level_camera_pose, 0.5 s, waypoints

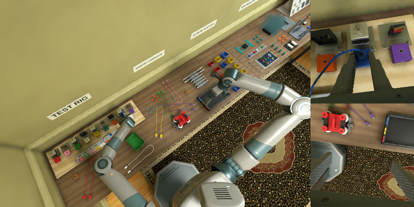R 392 950 455, 0 100 0, 81 0 58, 128. L -275 1298 441, -34 82 46, 81 1 59, 28. Base. Camera 1353, 0 92 40, 100 0 0
R598737364500600500581500558128 L431824360466582546581501559028 B500500500

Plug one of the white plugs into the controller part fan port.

R598738364 L433820358466582546581501559028
